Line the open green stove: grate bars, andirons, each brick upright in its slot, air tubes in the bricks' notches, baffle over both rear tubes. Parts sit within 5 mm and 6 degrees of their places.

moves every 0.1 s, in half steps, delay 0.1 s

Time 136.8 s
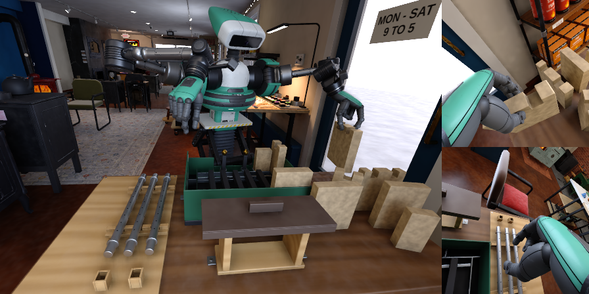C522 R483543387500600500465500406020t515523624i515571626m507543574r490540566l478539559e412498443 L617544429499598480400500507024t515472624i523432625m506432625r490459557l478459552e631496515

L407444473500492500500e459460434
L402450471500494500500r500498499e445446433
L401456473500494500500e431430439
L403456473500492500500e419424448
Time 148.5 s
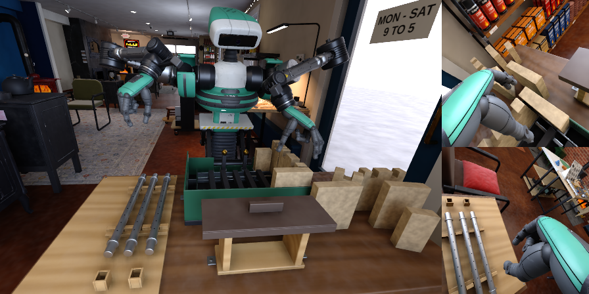C522 R442543395500600500438500422020t515523624i515571626m507543574r490540566l478539559e392498471 L568559393493598484407499537091t514506625i524400625m506400625r490460566l478461559e610487464

L605502509496512502500
L605502509496514502500e580540576
L607502509496514500500e572552576
L605504509496512500500e560556575
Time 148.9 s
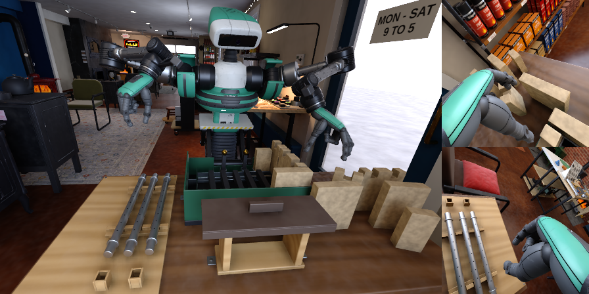C522 R442543395500600500438500422020t515523624i515571626m507543574r490540566l478539559e392498471 L592560394490598482411499546091t514506625i524400625m506400625r490460566l478461559e627495480

L595514509496512500500
L578522506496510500500
L546526504
L518528501
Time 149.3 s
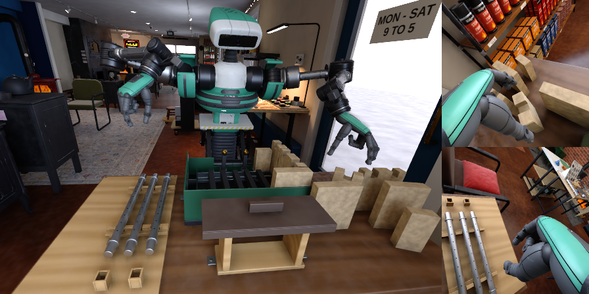C522 R442542396500600500438500422020t515523624i515571626m507543574r490540566l478539559e392499471 L608564396488597481415500552091t514506625i524400625m506400625r490460566l478461559e635503492

L504518500
L500506500
hold
hold
L498514500500502498500
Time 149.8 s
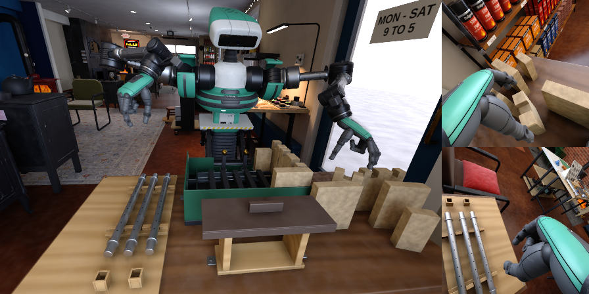C522 R442543395500600500438500422020t515523624i515571626m507543574r490540566l478539559e392499471 L609566396488597481415500552091t514506625i524400625m506400625r490460566l478461559e635504492

L498530496e499514490
L498540496e499518490
L500544498i500502500m500502500
L500540500t501499500
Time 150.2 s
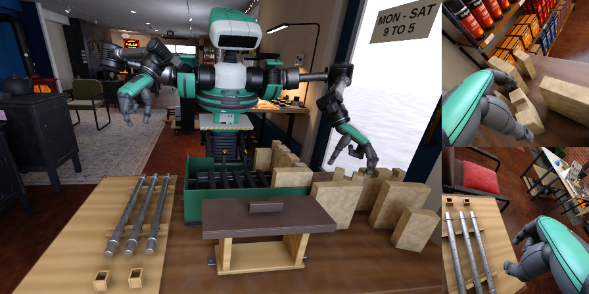C522 R442543395500600500438500422020t515523624i515571626m507543574r490540566l478539559e392500470 L608573395489598481415501553091t514506625i524400625m506400625r490460566l478461559e634507490

L500534502t501491502i500505501m500506500r500500498l501500499
L500518502t501482503i500509502m500509501r500500497l501500497
Lt500481502i500510502m500510500r500500497
Lt500490501i500507501m500507500r500500497l501500497
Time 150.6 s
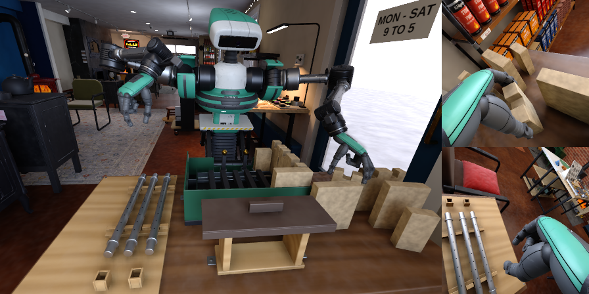C522 R442542395500600499438500422020t515523624i515571626m507543574r490540566l478539559e392499471 L609579395489598481415501553081t515499626i524403626m506404625r490460565l479461558e634508490

L498502500t500486500i499511501m500510499r500500497
Lt501485500i499512501m500511499r500500497l500500498
L498494500t501484500i499512501m500512500r500500497l500500498
L498484500t501484500l500500498
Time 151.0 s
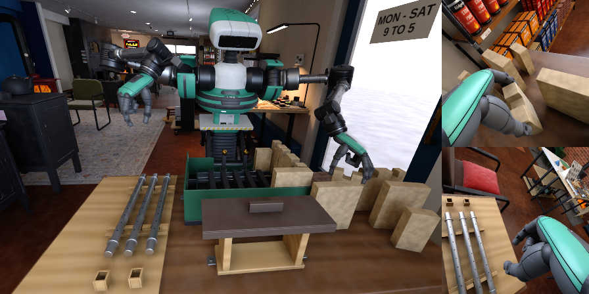C522 R442543395500600500438500422020t515523624i515571626m507543574r490540566l478539559e392499470 L609579395489598481415501553076t515496626i524406626m506406625r490460560l479461554e634508490

L500462500i499510501m500510500r500499497l500499498
L500438500t501482501
L500414500
L500396502r499499499l500499499e499470512
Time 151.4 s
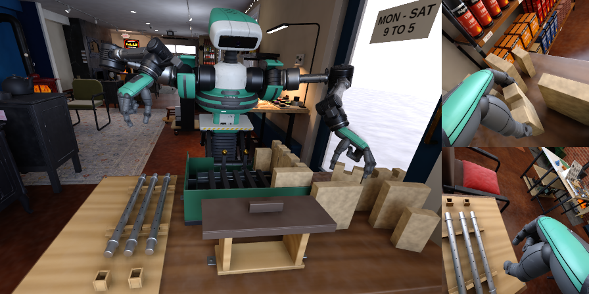C522 R442543395500600500438500422020t515523624i515571626m507543574r490540566l478539559e392499471 L609570395489598481415501553076t515497626i523407626m506407626r490459557l479460552e635507492

L494388502
L486388503500502498500
L472396507502506498500r500499499l500499499
L456398510500510500500
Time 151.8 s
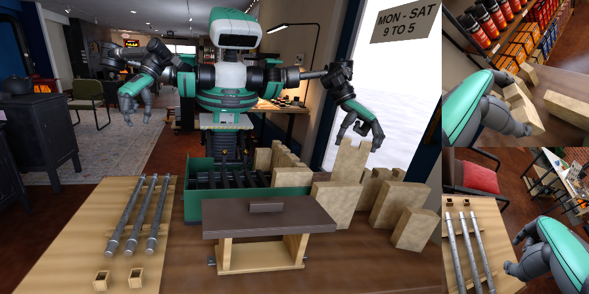C522 R442543396500600500438500422020t515523624i515571626m507543574r490540566l478539559e392498471 L607547396490598481416501554076t515497626i523406626m506407626r490458557l478459551e634500493

L439414515500514500500e488464493
L421432520500516500500
L407450523500518500500
L399470523502522500500
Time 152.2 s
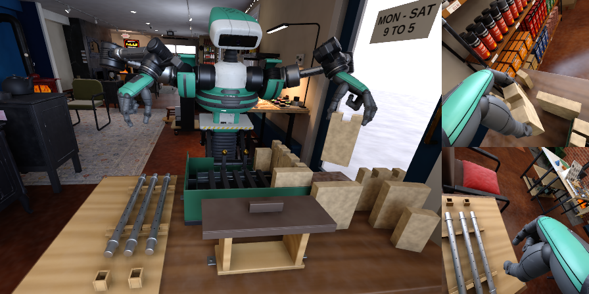C522 R442543395500600500438500422020t515523624i515571626m507543574r490540566l478539559e392499471 L592530399488598482422501562076t515497626i523406626m506407626r490458556l478458551e631493490

L395486523502522500500
L395494525500522500500e475470471
L395496525500522500500e472470469
L393496525500522502500e468472466
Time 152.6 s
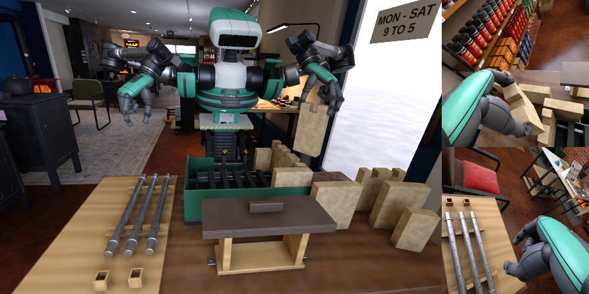C522 R442543395500600500438500422020t515523624i515571626m507543574r490540566l478539559e392499471 L569527405486598485433502575076t515497626i523406626m506407626r490458556l478458551e626487483

L393496525500522502500e462472462
L395496525500522500500e458472460
L395496525500522500500e454474458
L395496525500522502500e446474459
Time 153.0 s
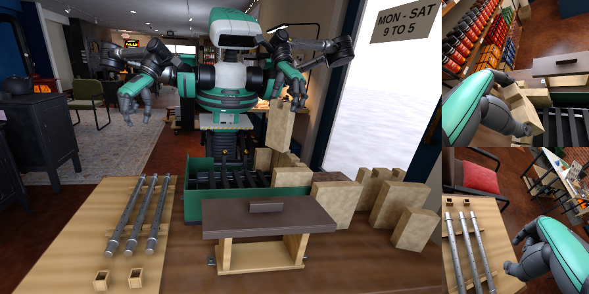C522 R442543395500600500438500422020t515523624i515571626m507543574r490540566l478539559e392499471 L545527411483598488447501584076t515497626i523406626m506407626r490458556l478458551e616481474

L393496525500524502500e444474461
L393494525500524502500e440478461
L395496525500522502500e434480463
L395496523500522500500e430480465
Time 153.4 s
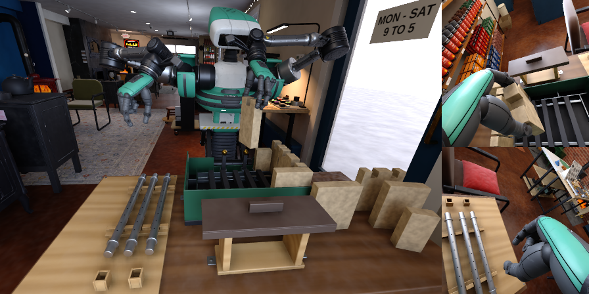C522 R442543395500600500438500422020t515523624i515571626m507543574r490540566l478539559e392498471 L524527416481598491460501592076t515497626i523406626m506407626r490458556l478458551e606477468

L395500523500522500500e428486466
L395508525500522502500e426492468
L403528525500520502500e428500470
L415550520498518502500
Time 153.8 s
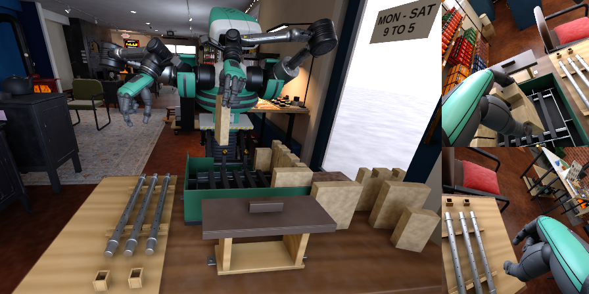C522 R442543395500600500438500422020t515523624i515571626m507543574r490540566l478539559e392498471 L498529422480598495478501597076t515497626i523406626m506407626r490458556l478458551e586474458

L431572515498516502500
L451588512500510502500
L470590507500506502500e461530476
L486582503e473526481
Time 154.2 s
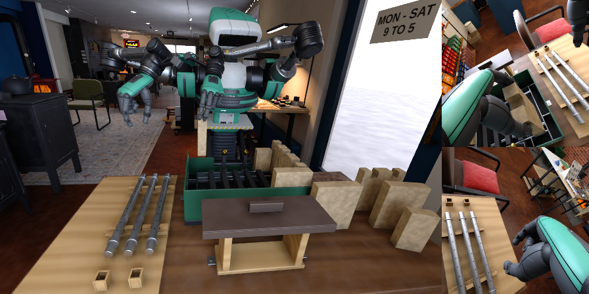C522 R442543395500600500438500422020t515523624i515571626m507543574r490540566l478539559e392499471 L484546425479598497487500599076t515497626i523406626m506407626r490458556l478458551e574480452

L496562502498502500500e485520487
L500540502
L502520502500500500500
hold
